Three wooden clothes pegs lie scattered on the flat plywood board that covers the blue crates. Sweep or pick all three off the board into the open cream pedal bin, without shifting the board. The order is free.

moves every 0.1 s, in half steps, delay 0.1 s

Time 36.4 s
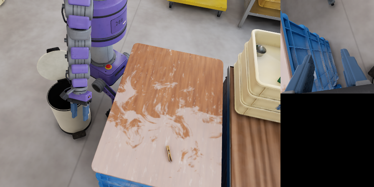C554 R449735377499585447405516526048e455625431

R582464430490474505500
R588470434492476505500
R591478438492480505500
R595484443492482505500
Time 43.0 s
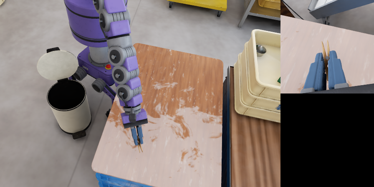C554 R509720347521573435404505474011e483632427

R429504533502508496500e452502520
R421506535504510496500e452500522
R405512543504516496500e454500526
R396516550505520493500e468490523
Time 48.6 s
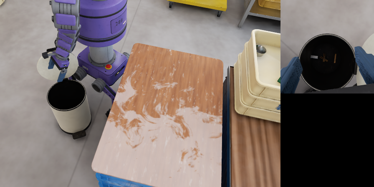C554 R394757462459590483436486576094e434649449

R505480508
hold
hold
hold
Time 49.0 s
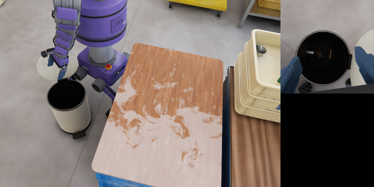C554 R394755463460591486436483574094e435646448

hold
hold
hold
hold
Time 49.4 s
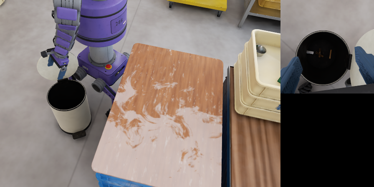C554 R394755463460591487436483575094e435646448

hold
hold
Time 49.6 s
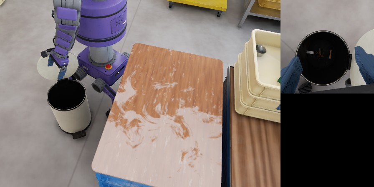C554 R394755463460591487436483575094e435646448

hold
R500498502
done
